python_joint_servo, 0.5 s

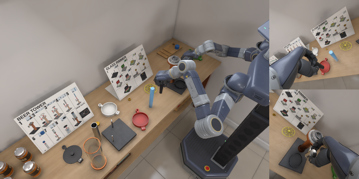R joints 13 64 -63 105 31 -106 60, 481 -12 257, 0 0 -100, 100 7 0, 25, tips 15 26 125, 24 65 125, 7 66 125, -10 43 56, -22 42 51. L joints 90 97 -62 112 85 -84 38, 417 381 380, 0 0 -100, -97 -25 0, 15, tips 15 -31 124, 23 -61 125, 5 -61 124, -10 -43 56, -22 -42 51. Torso joints 607. Base. Camera 14 1026 1196, 46 -47 -76, -71 -70 0
right.servo_j([0.235, 1.114, -1.098, 1.825, 0.536, -1.842, 1.039])
right.gripper.move(0.025)
right.move_thumb(0.015, 0.026, 0.125)
right.move_index(0.024, 0.065, 0.125)
right.move_middle(0.007, 0.066, 0.125)
right.move_ring(-0.010, 0.043, 0.056)
right.move_little(-0.022, 0.042, 0.051)
left.servo_j([1.578, 1.701, -1.074, 1.951, 1.482, -1.466, 0.665])
left.gripper.move(0.015)
left.move_thumb(0.015, -0.031, 0.124)
left.move_index(0.023, -0.061, 0.125)
left.move_middle(0.005, -0.061, 0.124)
left.move_ring(-0.010, -0.043, 0.056)
left.move_little(-0.022, -0.042, 0.051)
torso.move(0.607)
base.move(0.000, 0.000, 0.000)

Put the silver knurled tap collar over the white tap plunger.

right.servo_j([0.332, 1.104, -1.101, 1.848, 0.664, -1.687, 0.781])
right.gripper.move(0.038)
right.move_thumb(0.015, 0.018, 0.125)
right.move_index(0.024, 0.074, 0.126)
right.move_middle(0.007, 0.075, 0.125)
right.move_ring(-0.010, 0.042, 0.058)
right.move_little(-0.022, 0.041, 0.053)
left.servo_j([1.579, 1.702, -1.073, 1.952, 1.483, -1.467, 0.665])
left.gripper.move(0.001)
left.move_thumb(0.018, -0.063, 0.110)
left.move_index(0.021, -0.045, 0.119)
left.move_middle(0.005, -0.046, 0.117)
left.move_little(-0.021, -0.042, 0.051)
